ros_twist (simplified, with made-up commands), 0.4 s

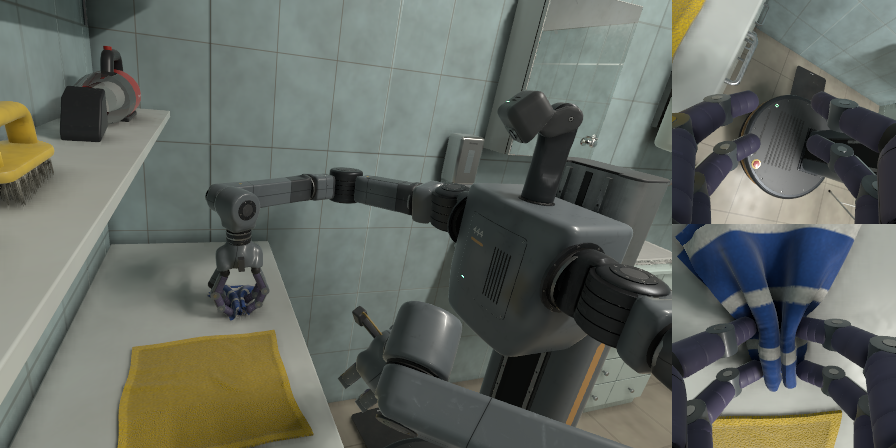R 601 -283 881, -5 1 -100, -100 -1 5, 31, tips 22 -33 173, 22 18 170, -22 20 171, -22 -29 173. L 397 89 959, -15 -63 -76, -86 -29 41, 45, tips 22 32 176, 22 -32 176, -22 -32 176, -22 32 176. Camera 690 588 1445, -32 -88 -35, -95 30 11

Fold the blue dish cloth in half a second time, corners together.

right_twist: {linear: {x: -0.015, y: 0.001, z: -0.004}, angular: {x: 0.00, y: -0.01, z: 0.00}}
right_gripper: {position: 0.024}
right_thumb: {thumb_x: 0.000, thumb_y: 0.006, thumb_z: 0.005}
right_index: {index_x: 0.000, index_y: 0.005, index_z: 0.007}
right_middle: {middle_x: 0.000, middle_y: 0.007, middle_z: 0.007}
right_ring: {ring_x: 0.000, ring_y: -0.007, ring_z: 0.005}
left_twist: {linear: {x: 0.000, y: 0.000, z: 0.000}, angular: {x: 0.00, y: 0.00, z: 0.00}}
left_gripper: {position: 0.045}
left_thumb: {thumb_x: 0.000, thumb_y: 0.000, thumb_z: 0.000}
left_index: {index_x: 0.000, index_y: 0.000, index_z: 0.000}
left_middle: {middle_x: 0.000, middle_y: 0.000, middle_z: 0.000}
left_ring: {ring_x: 0.000, ring_y: 0.000, ring_z: 0.000}
